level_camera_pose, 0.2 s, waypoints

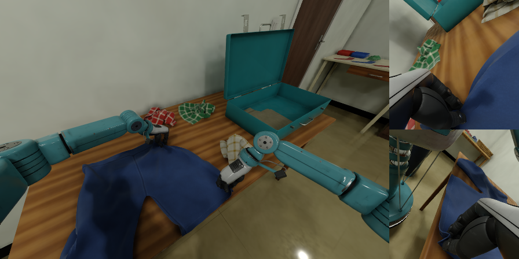R 124 494 251, 0 100 0, -95 0 -30, 1, tips 15 38 124, 21 53 126, 4 54 125. L -154 494 477, 0 100 1, -61 0 -79, 0, tips 14 -35 125, 21 -49 125, 5 -49 125. Base. Head 9 40. Camera 510, 0 64 77, 100 0 0
R531623313500600500405500470001t500500500i500500500m500500500 L462624369500600501439500421000t500500500i500500500m500500500 B500500500 E500500

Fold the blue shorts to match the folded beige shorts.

R531623313500600500405500470000t504530485i498479490m501489494 L461624369500600500439500421000t505469486i498521490m500508495
